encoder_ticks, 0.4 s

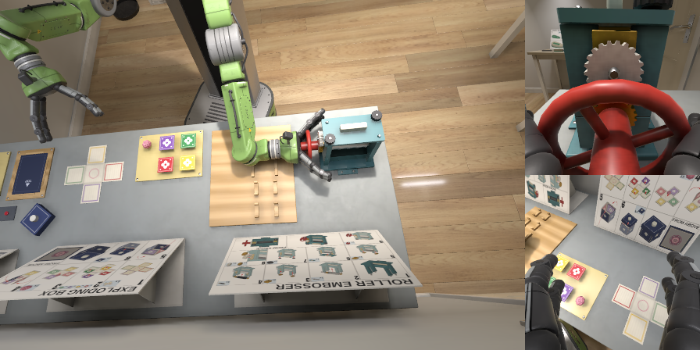R joints -2 -22 62 84 64 -100 83, 567 -47 265, 55 56 -62, 74 -67 5, 126, tips 18 -74 147, 18 74 147, -18 74 147, -18 -74 147. L joints 26 10 27 22 54 103 -1, 356 610 74, -34 94 2, 94 34 -1, 126, tips 18 102 127, 18 -103 128, -18 -102 128, -18 101 129. Torso joints 751. Base. Camera 761 634 918, -29 -21 -94, -31 94 -12
2027,1802,2757,3006,2776,905,2991,126,18,-74,147,18,74,147,-18,74,147,-18,-74,147,2347,2161,2354,2301,2662,3217,2033,126,18,102,127,18,-103,128,-18,-102,128,-18,101,129,751,0,0,2048

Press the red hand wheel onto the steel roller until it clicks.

2020,1798,2759,3012,2770,906,2995,126,18,-74,147,18,74,147,-18,74,147,-18,-74,147,2379,2172,2343,2300,2666,3180,2053,126,18,101,127,18,-102,128,-18,-102,129,-18,103,128,751,0,0,2048
